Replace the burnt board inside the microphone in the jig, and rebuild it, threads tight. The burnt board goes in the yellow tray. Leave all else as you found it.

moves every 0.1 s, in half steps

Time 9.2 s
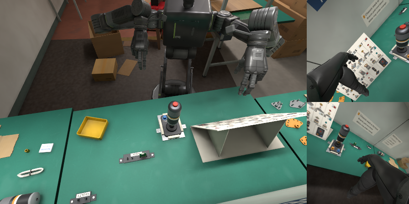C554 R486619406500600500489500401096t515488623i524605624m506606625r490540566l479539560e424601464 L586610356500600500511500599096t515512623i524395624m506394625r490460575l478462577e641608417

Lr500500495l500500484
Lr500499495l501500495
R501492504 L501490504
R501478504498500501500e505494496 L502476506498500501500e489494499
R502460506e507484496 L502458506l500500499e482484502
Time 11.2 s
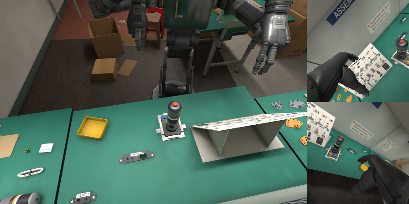C554 R486592405500600501489501401096t515488623i524605624m506606625r490540566l479539560e428579465 L586583356500600500511500599096t515512623i524395624m506394625r490460566l479461560e630588420

hold
L503496503
B503496503
B509488509
R497498499 B518478516
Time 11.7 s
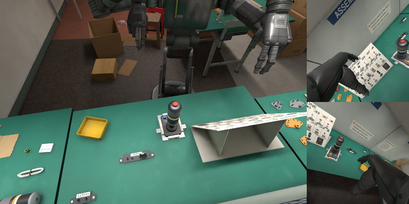C554 R487591404500600500490500401096t515488623i524605624m506606625r490540566l479539560e426579463 L587583356499600500510500600096t515512623i524395624m506394625r490460566l479461560e629588420

B526469523
B532460529
B537455533
B541451536
B542450537
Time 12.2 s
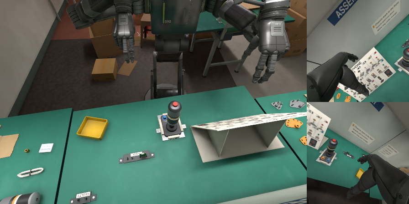C554 R474592382500600500500500400096t515488623i524605624m506606625r490540566l479539560e410579434 L579583345500600500499500600096t515512623i524395624m506394625r490460566l479461560e615588413

B541450537
B539453535
B535458532
B530463528
B524471522
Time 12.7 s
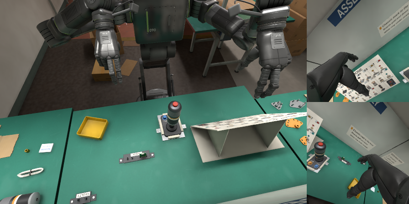C554 R465592355500600501513501401096t515488623i524605624m506606625r490540566l479539560e395579399 L574583331500600500487500599096t515512623i524395624m506394625r490460566l479461560e602588404

B516480515
B508490507
hold
hold
hold
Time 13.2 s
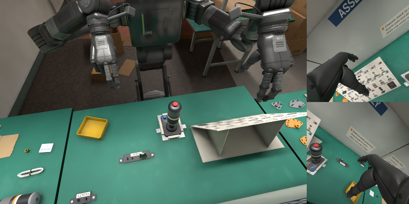C554 R464591350500600500516500401096t515488623i524605624m506606625r490540566l479539560e392579391 L574583329500600500484500599096t515512623i524395624m506394625r490460566l479461560e599588402

hold
hold
hold
hold
L502496506
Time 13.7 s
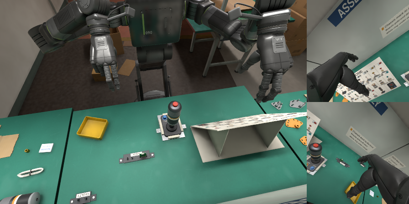C554 R464592349500600501516501401096t515488623i524605624m506606625r490540566l479539560e392579391 L573583328500600500484500599096t515512623i524395624m506394625r490460566l479461560e598588401

hold
hold
hold
R503500503501500497500
R508504506504500494500
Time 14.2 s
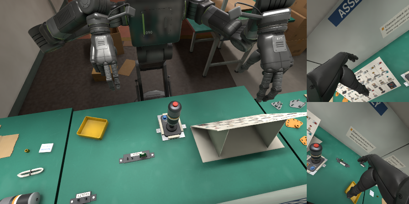C554 R464592349501600501516501401096t515488623i524605624m506606625r490540566l479539560e392579391 L573583328500600500484500599096t515512623i524395624m506394625r490460566l479461560e599588401

R516510510509502489500
R525514513514504485500
R533518517519504479500e501510497
R540522521525506473500e498508501
R545524528529508467500
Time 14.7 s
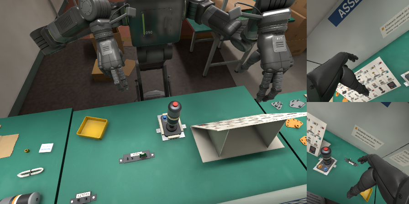C554 R472596353516598515513512402096t515488623i524605624m506606625r490540566l479539560e393581391 L573583328500600500484500599096t515512623i524395624m506394625r490460566l479461560e599588401

R550522532536512463500
R556520537544514461500e503520497
R561514539551518456500e500520500
R562508543559522454500e502526499
R562498543567528453500e504532499
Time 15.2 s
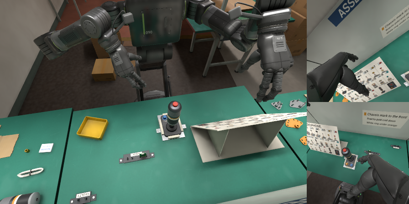C554 R488600363552572546511548413096t515488623i524605624m506606625r490540566l479539560e393587390 L573583328500600500484500599096t515512623i524395624m506394625r490460566l479461560e599588402

R563490539578532454500e504532499
R561478533586534453500e503532501
R556468524594538453500e501536504
R550456511601540455500e503536503
R544448494612542455500e502538506
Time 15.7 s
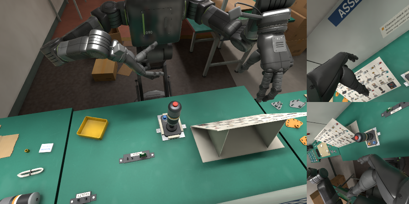C554 R504591371585500552520592467096t515488623i524605624m506606625r490540566l479539560e393596391 L573583328500600500484500599096t515512623i524395624m506394625r490460566l479461560e599588401

R536442474618542456500e501540508
R525436454619542453500e499538511
R512438439613542453500e497534511
R499442433598540453500e495528512
R489448434581540457500e494522513
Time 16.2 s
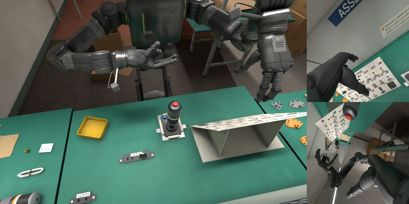C554 R510574356580442486557570543096t515488623i524605624m506606625r490540566l479539560e393604393 L573583328500600500484500599096t515512623i524395624m506394625r490460566l479461560e599588401

R480454437565540460500e492516513
R471458442555542463500
R464466447550542467500
R459474450550540467500
R450488451555538468500
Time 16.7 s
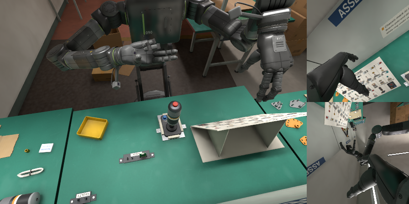C554 R501565338546444431589522541096t515488623i524605624m506606625r490540566l479539560e391607396 L573583328500600500484500599096t515512623i524395624m506394625r490460566l479461560e599588401

R446504450564536465500
R442522451575532459500
R443546455589528450500
R448568462599524443500e499512504
R455582472606520436500e499508504
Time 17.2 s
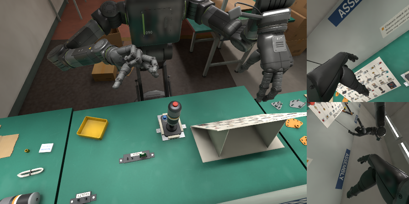C554 R485576324511499401593465510096t515488623i524605624m506606625r490540566l479539560e389608398 L573583328500600500484500599096t515512623i524395624m506394625r490460566l479461560e599588401

R465584484601520434500e501506502
R476580497595520436500e503508501
R485578507588520440500e503512501
R490568514582522442500e504506499
R494562519575522446500e504504499
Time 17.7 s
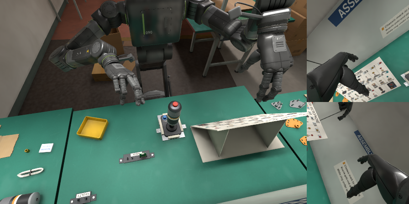C554 R479600324516569430560437451096t515488623i524605624m506606625r490540566l479539560e390610399 L573583328500600500484500599096t515512623i524395624m506394625r490460566l479461560e599588401

R495554525571524452500e502506499
R498548526566524456500e504504499
R498542528561524461500
R500536527556522465500
R500530527549522469500
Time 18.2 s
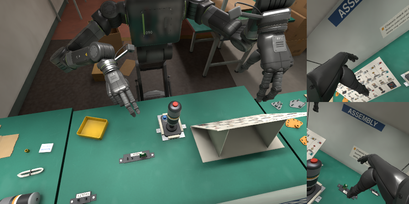C554 R479613331537589472524462411096t515488623i524605624m506606625r490540566l479539560e390612399 L573583328500600500484500599096t515512623i524395624m506394625r490460566l479461560e599588401

R500526527545520475500e502502499
R500522525539518479500e500498500
R500516521534516483500e501498497
R500514519527514487500
R501508516522512491500
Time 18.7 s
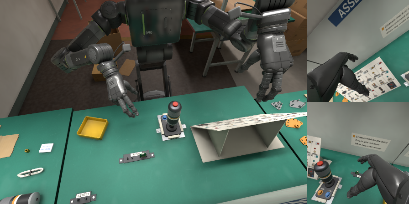C554 R479619338550586495504491400096t515488623i524605624m506606625r490540566l479539560e390613399 L573583328500600500484500599096t515512623i524395624m506394625r490460566l479461560e599588401

R502506512517508493500
R501502508510504497500
R500500506504502499500
hold
R501498502
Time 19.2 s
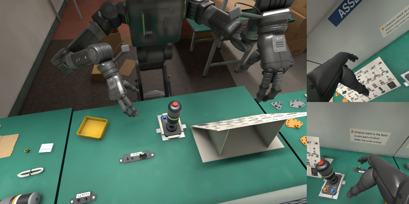C554 R480620340553585500500500400096t515488623i524605624m506606625r490540566l479539560e391613399 L573583328500600500484500599096t515512623i524395624m506394625r490460566l479461560e598588401

R501498502500500500500
hold
R501500504500502500500t500503501i500494501m500497500 Lt500497501i500506501m500503500
R510504511500510500500t500508501i500492501m500492500 L499502504500504500500t500492501i500511501m500508500
R520510523499518498500t500505501i500493501m500495500 L499506509502510499500t500488501i500507501m500512500
R535518537499532498500t500504500i500496500m500495500 L499512515504520499500t500494500i500505500m500511500
R547524548499544496500t500505501 L499518521505530496500t500496500i500504500m500505500
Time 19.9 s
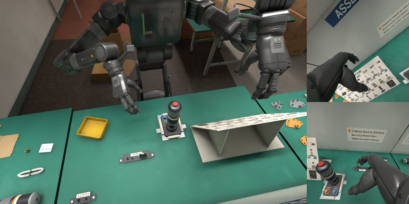C554 R483623343553584493487500401089t515494624i524597626m506600625r490540566l479539560e394616398 L573584330501600501491499600082t515502624i524404626m506405625r490460566l479461560e599589402

R564534555498554494500t500521502i500491501m500490500r500501498l500501498 L495528531507544496500t500494501i500503500m500502500e523522518
R577546551497560490500t500505500i500497500m500496500r500501500l501500500 L493534538507552496500t501477501i499510501m500510500r500500497l500499498e536516526
R588560531494558487500t500501500 L493536542506556498500t500496500i500501500m500502500r500500499l501500500e536518528
R590570505489550485500t500509500i500493500m500493500r500500499l500500499 L493534544506556498500t500486499i499508500m500508499r500500498l500500499
R589574482487544485500t500497499i500501500m500499500r500499500l500500501 L490530547504556501500t499511499i500496499m500495500r500500501l500500501
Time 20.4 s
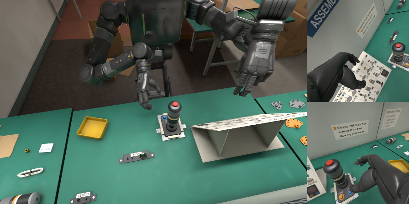C554 R503636351551578464442500418073t515504625i524591626m506593625r490541566l479539559e421632391 L571593339506600505535493593063t515490625i523411626m506412625r490460565l479461559e607595408

R581572470489540487500t500497499i500499500m500498500e607546505 L487528550503556501500e525526526
R569556465491542490500t500494499i500501500m500499500r500500501l500500501e606528502 L486528553501556504500e526524527
R554536466494542494500t500508500i500494500m500493500r500501499l500500499e601514501 L488526552501554504500
R538520475497536497500t500501500i500501500m500499500r500501500l500500499 L486522555500552506500
R524512482497526499500t500512500i500496500m500495500r500500498l500500499 L484520556498550507500e527516531
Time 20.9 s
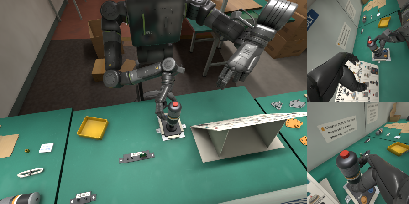C554 R519649342540571442417500444064t515508625i524587626m506587625r490541565l478539559e447639392 L568600352505600503575494566075t515498624i523408625m506408625r490460566l478461559e612602414

R510506491t500496500i500503500m500503500r500500501l500500501 L486516549499542509500e527510531
R501500497500504500500 L488510540498534507500
R496498501 L490506526498524507500
Rt500497499i500501499 L493504517499514504500
hold
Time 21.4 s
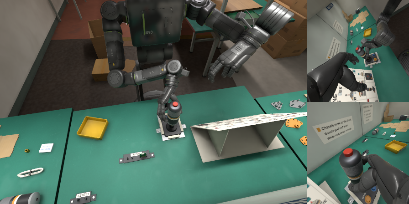C554 R520650341536571439414500449070t515504625i524590626m506590625r490540566l478539560e451639393 L566604360500600500590500543076t515498624i523408625m506408625r490460566l478461559e616605419

hold
hold
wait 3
R496496501 L495496504
L495494504
R496496501
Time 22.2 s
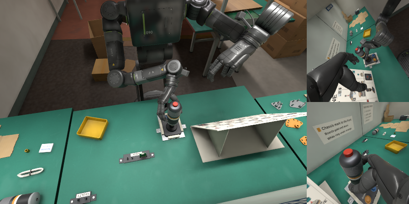C554 R520649341536571440414500449071t515504624i524590625m506590625r490540566l478539560e451639393 L565603361500600500591500542076t515498624i523408625m506408625r490460566l478461559e616605419

hold
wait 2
R498500501t500506500i500494500m500495500
R499500498
Rt500506500i500494500m500495500
R498498501t500505500i500494500m500495500
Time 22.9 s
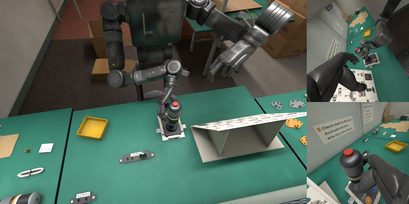C554 R520650340536571440414500449059t515510624i524584625m506584625r490540566l478539560e451639393 L565603361500600500591500542076t515498624i523408625m506408625r490460566l478461559e616604419

R496498501498494501500t500505500i500495500m500495500
R496498501498488501500t500504500i500495500m500495500
R496498499500482500500t500504500i500495500m500495500
R496498499501476497500t500499500i500500501m500495500
R496498499499472498500t501520497i499491499m500491497r500500498l501500498
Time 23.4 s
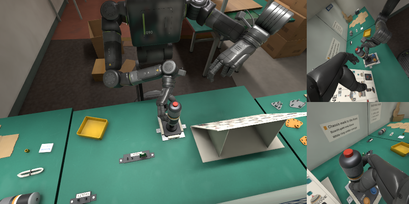C554 R520650340545571445422500437052t515512624i524580626m506579626r490540566l478539560e446639392 L565603361500600500591500542076t515498624i523408625m506408625r490460566l478461559e616604419

R496498499500466500500t503540489i498481496m500482494r500500497e446490494
R496498499500460500500t505555478i498472493m500475491l501500497
R497498497500450500500i498473493r500500497l501500497
R496498493499432498500t503555476i498471492m500474491r500500497e396466498
R495498491500414500500t503554476r500500497l501500498e381446496
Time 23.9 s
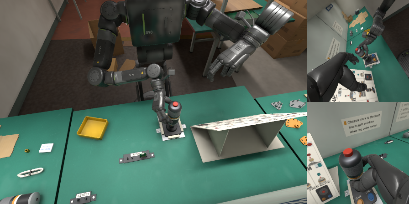C554 R520650340564571470458500409047t517515625i524578625m506577624r490540562l479539556e427635391 L565603361500600500591500542076t515498624i523408625m506408625r490460566l478461559e616605419

R497500490502406499500r500500497l500500498e389432494
R499500492502408499500e414422488
R500498494501424497500i497470492r500501497l500500498e446424482
R501498496499440498500
R501498497499450498500t503553476r500501498l500501498
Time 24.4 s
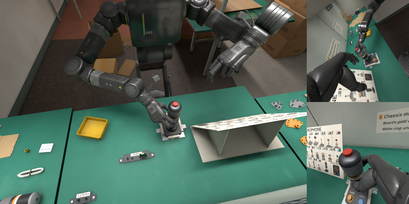C554 R520650339568571517524500403047t516516624i524578625m506578624r490541558l479539553e409617387 L565603360500600500591500542076t515498624i523408625m506408625r490460566l478461559e616605419

R501498497500454500500
R501498497500456500500r499501498e516480484
R503498497500454500500 L499498503
R503498497499452498500r500501499l500501499e542534493
R503498497497450499500e554544493
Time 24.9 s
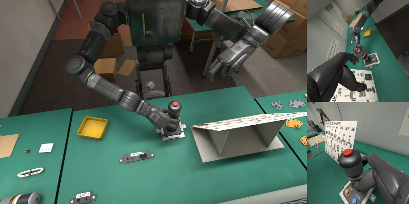C554 R520650338556571543561501420047t516516624i524578625m506578624r490542556l478541551e413613383 L565603361500600500591500542076t515498624i523408625m506408625r490460566l478461559e616605420

R505498496499442498500e578540487
R508498498500432500500
R508498498499430498500t501535490i498481496m500483496
R506496500497436499500t500506500i500497500m500497500
R505496503497452499500t500499500i500501500m500501500
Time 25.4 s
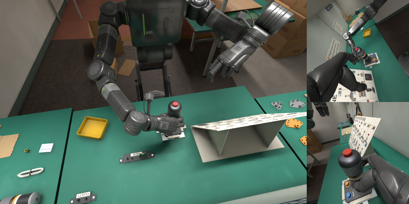C554 R520650338525570567593500464050t515514625i524579626m506579625r490542556l478541551e439615377 L565604360500600500591500542076t515498624i523408625m506408625r490460566l478461559e616605419

R501496504497476499500t500499500i500502500m500501500
Rt500500499i500502500m500502500
Rt501500500i500503500m500502500
Rt501493499i500507500m500507500r500499502l500499501
Rt500491500i500508500m500511500r500499504l500499503
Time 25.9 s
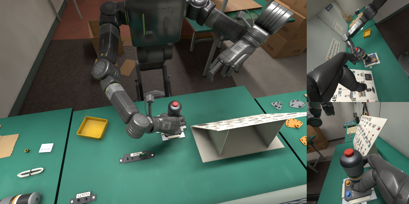C554 R520649339521571568595500470061t516509624i524585626m506584625r490542557l478541552e445612376 L565603361500600500591500542076t515498624i523408625m506408625r490460566l478461559e616605420

Rt500495500i500505500m500509500l501497504
R498500501500502500500t499500500i499500500m500502500r500499506l501499505
R496498501500508500500i500497500m500497500
R495498504500522500500t500502500m500495500r500499504l500500502
R491498505500538500500l500500502
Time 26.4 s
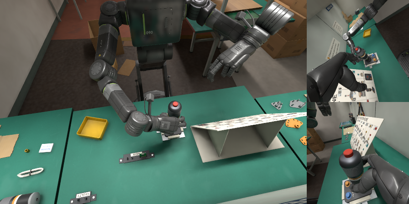C554 R521650338528571565592500461064t515507624i524586626m506587625r491540564l479539557e441614377 L565603361500600500591500542076t515498624i523408625m506408625r490460566l478461559e616605419

R489500506501554502500r500500502
R489498506500570500500l500500502e383518536
R490498509500576500500
R493496511499568498500
R497496511499558498500
